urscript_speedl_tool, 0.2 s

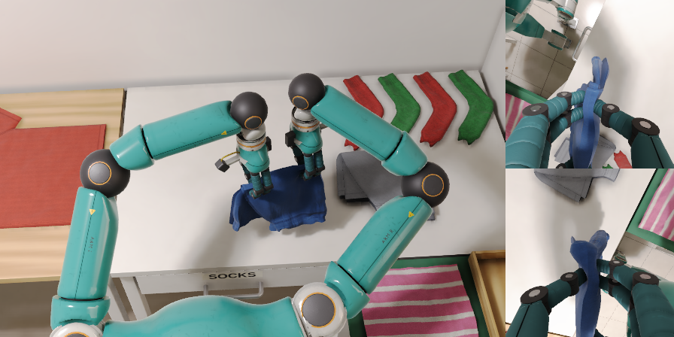R 91 1143 850, 2 100 -5, 47 -5 -88, 4, tips 0 -10 143, 12 12 145, -12 12 145. L -20 1140 802, 3 100 -4, -47 5 88, 5, tips 0 10 143, 12 -11 145, -12 -12 146. Base. Camera 1377, -2 80 60, 100 2 0

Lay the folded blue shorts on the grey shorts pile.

speedl(in_tool([0.047, 0.025, 0.001, 0.01, 0.00, -0.07]), a=5) # right
rq_move(255) # right
set_thumb([0.000, 0.000, 0.000]) # right
set_index([0.000, 0.000, 0.000]) # right
set_middle([0.000, 0.000, 0.000]) # right
speedl(in_tool([-0.045, -0.035, 0.002, 0.00, -0.01, -0.11]), a=5) # left
rq_move(255) # left
set_thumb([0.000, 0.000, 0.000]) # left
set_index([0.000, 0.000, 0.000]) # left
set_middle([0.000, 0.000, 0.000]) # left
set_base([0.000, 0.000, 0.00])
